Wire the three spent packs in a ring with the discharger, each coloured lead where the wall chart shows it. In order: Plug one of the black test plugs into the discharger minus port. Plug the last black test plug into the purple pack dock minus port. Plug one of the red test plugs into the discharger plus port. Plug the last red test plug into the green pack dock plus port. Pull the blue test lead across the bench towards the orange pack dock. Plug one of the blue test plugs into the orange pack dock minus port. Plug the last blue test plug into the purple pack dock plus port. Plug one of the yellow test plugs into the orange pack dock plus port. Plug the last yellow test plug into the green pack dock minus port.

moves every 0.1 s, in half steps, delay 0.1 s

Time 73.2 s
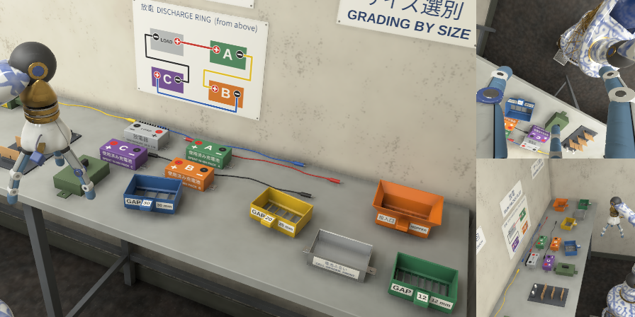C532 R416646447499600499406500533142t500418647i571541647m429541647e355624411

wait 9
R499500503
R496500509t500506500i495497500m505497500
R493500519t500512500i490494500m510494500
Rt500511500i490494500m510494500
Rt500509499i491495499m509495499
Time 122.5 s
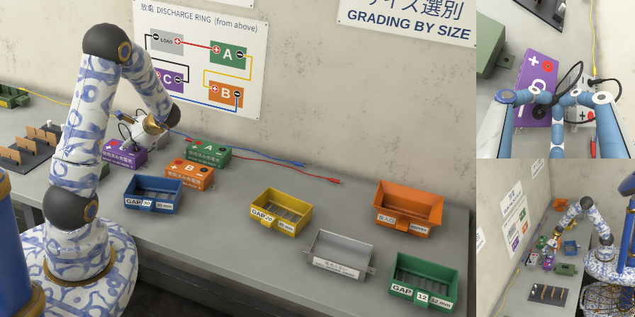C532 R428694571449567555561482578008t500486632i508509631m494508630e434591494

R515500487500502490500
R515502487500502490500m508490490
R515504490500500490500i489488489
R511506492501500492500
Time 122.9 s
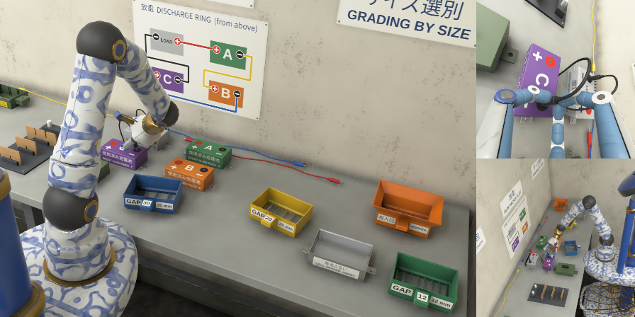C532 R430693568454569556560478577008t500485633i508508630m495508630e432588490

R508506497501502494500
Rt500515489i490490491m507490492
hold
hold
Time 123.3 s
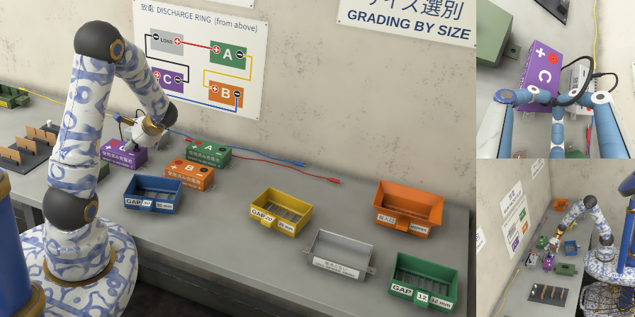C532 R431693567457570557560476576007t500484633i507507630m495507629e432588488

hold
R502506506
R500506510
R500508510
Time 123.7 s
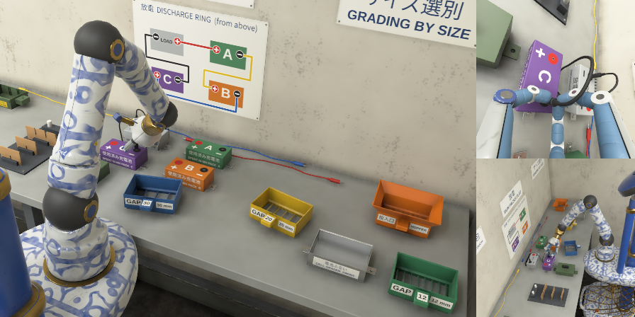C532 R431693567457570556560476576007t500484633i507507630m495507629e432588488

R500510507t500516488i491491491m506489492
R502512503
R502514503
R502516503
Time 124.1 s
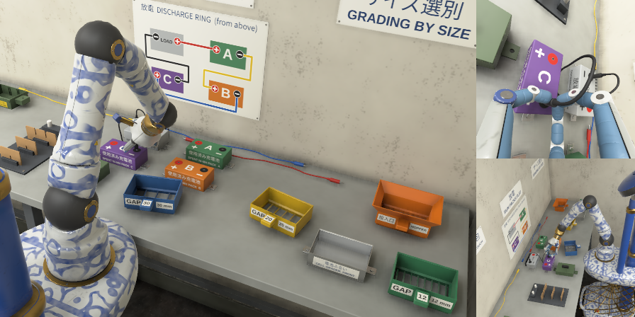C532 R431694568457570557560476576006t500485632i507506629m495507629e432588489

R502518503
R499504506500500500500i491491493m506489494
R499502506t500513492i489492491m509491491
hold
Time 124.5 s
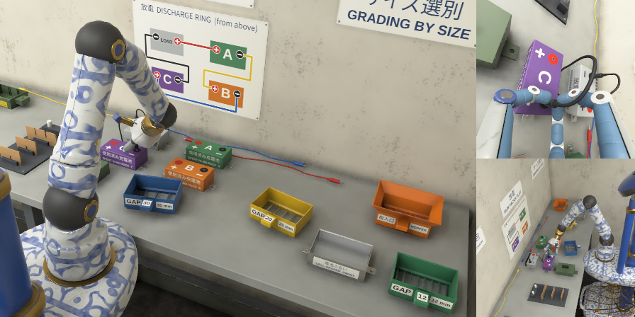C532 R431694568456570556560476576006t500485632i507506629m495507629e432588489

R500504503
hold
hold
hold
R500502503
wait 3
R500504503495500496500
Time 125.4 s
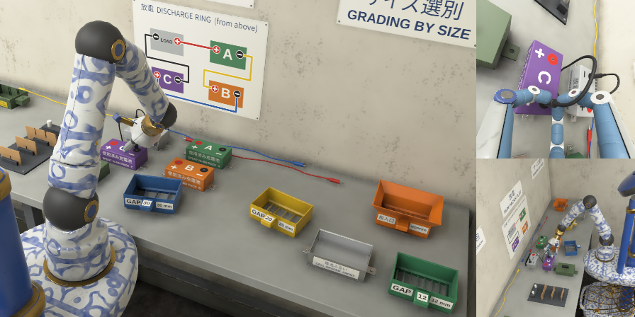C532 R431694568456570557560476576006t500485632i507506629m495507629e432588489

R498504504489500491500
R499504506486500488500
R501506504488500489500
R502508503490500492500t500512492i491492491m508492492
